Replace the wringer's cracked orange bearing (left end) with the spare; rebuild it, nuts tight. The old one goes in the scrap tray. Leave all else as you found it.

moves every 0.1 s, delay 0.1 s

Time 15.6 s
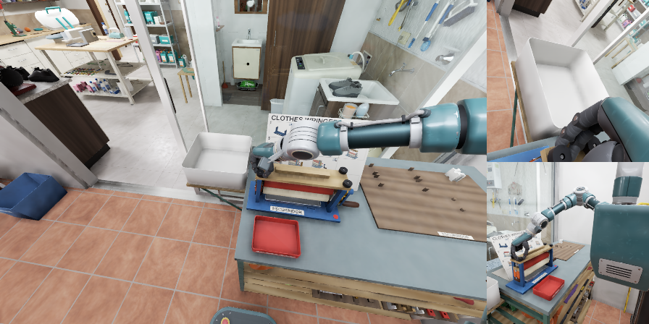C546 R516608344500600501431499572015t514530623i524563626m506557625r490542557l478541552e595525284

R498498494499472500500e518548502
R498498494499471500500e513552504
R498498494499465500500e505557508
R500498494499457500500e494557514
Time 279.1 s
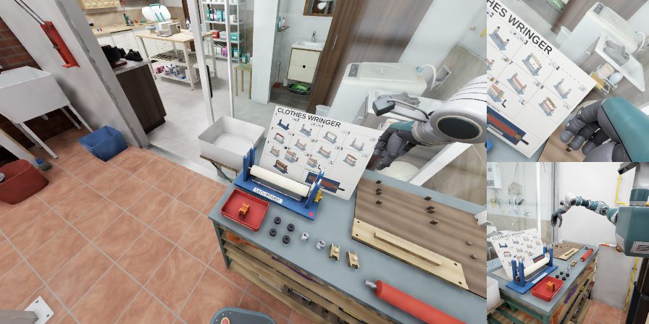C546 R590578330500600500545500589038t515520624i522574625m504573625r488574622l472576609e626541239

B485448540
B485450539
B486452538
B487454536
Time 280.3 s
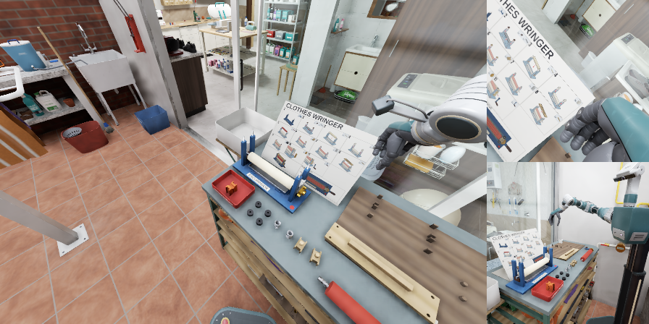C546 R590578330500600500545500589038t515520624i522574625m504573625r488574622l472576609e624540239

B496487510
B498492506
hold
hold
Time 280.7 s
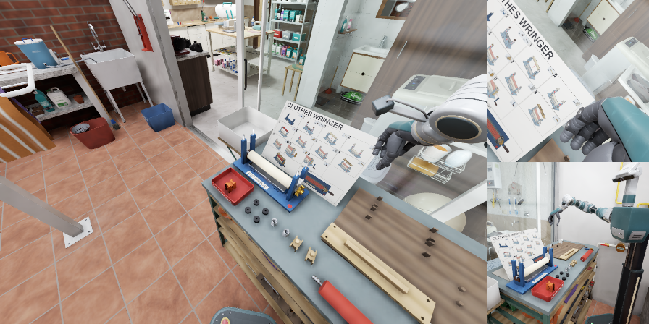C546 R590578330500600500545500589038t515520624i522574625m504573625r488574622l472576609e623540239

hold
R505501496500503500500
R514504492500507500500
R525508486500513500500
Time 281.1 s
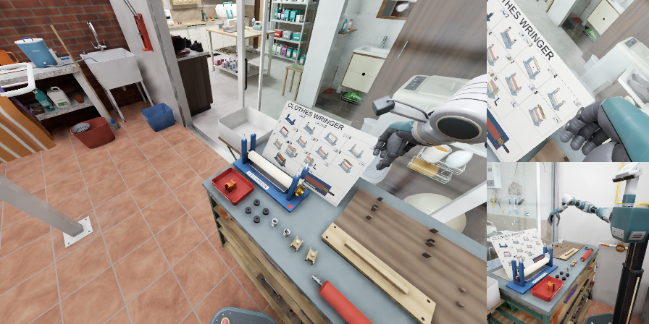C546 R592578329500600500548500588038t515520624i522574625m504573625r488574622l472576609e624542236

R533510481500518500500
R540513478500522500500
R544514476500524500500
R547515476500525499500
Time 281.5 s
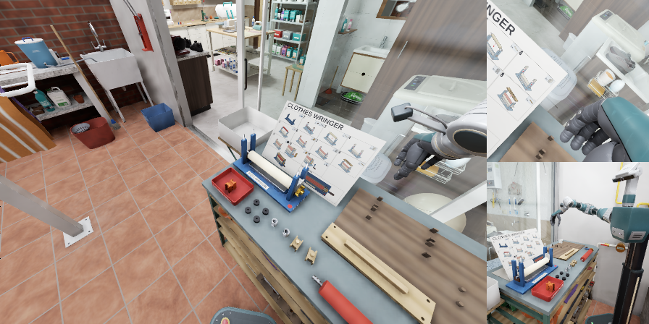C546 R607583321500600500569500572038t515520624i522574625m504573625r488574622l472576609e625548228

R547515475500526499500
R547514475500526499500
R547514475500525500500
R548514476500525500500
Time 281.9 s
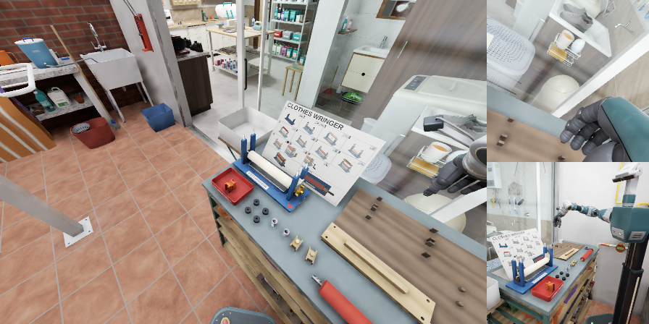C546 R627589312500600500591500543038t515520624i522574625m504573625r488574622l472576609e625554220

R547515475499526500500
R547516475499526499500
R546517476500525499500
R546519476500524499500
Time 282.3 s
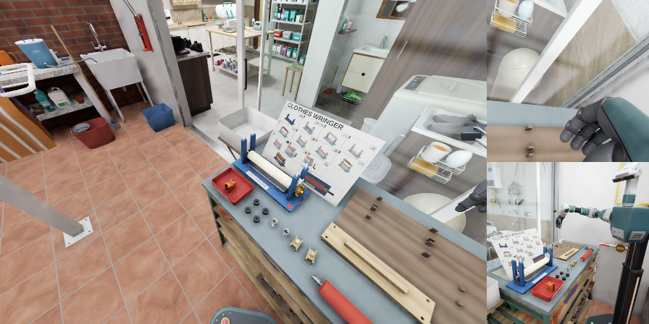C546 R647596302500600500600500507038t515520624i522574625m504573625r488574622l472576609e625556217

R545521476500524499500
R543525477500524499500
R542527478500523500500
R540530479500522500500
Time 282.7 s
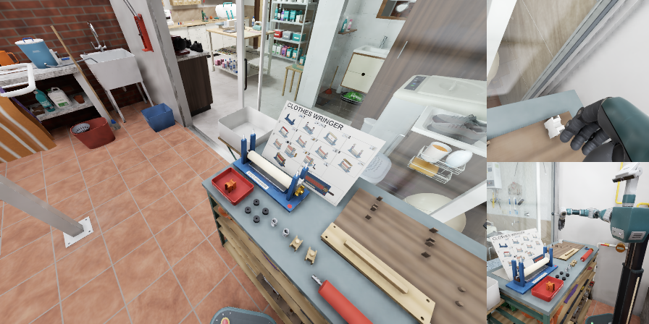C546 R666606292500600500596500473038t515520624i522574625m504573625r488574622l472576609e625556218

R539532479500521499500
R537534480500520499500
R535536481500519499500
R532535483501518499500
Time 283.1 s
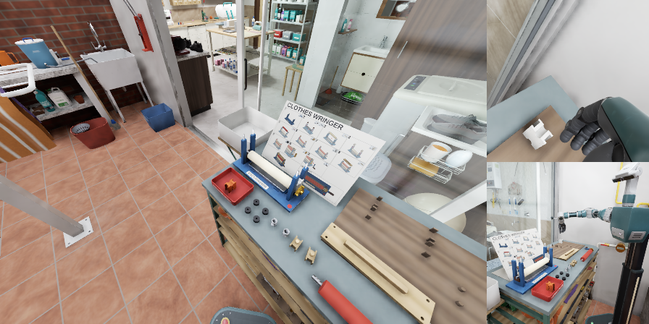C546 R682620284500600500584500446038t515520624i522574625m504573625r488574622l472576609e625555225

R527533485501516499500
R519525488500511500500
R512515492500507500500
R505506495
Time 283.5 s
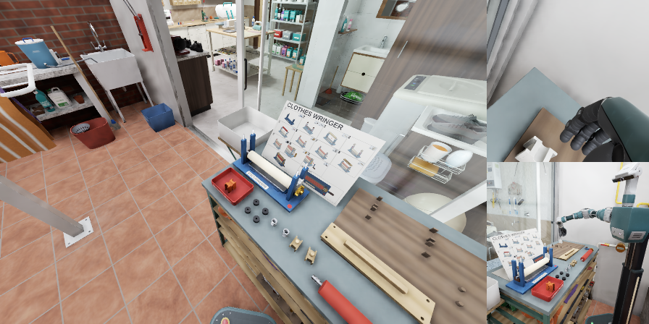C546 R693632279499600500572500430038t515520624i522574625m504573625r488574622l472576609e625556235

R500501498500501499500
R498499499
hold
R498500499500501500500
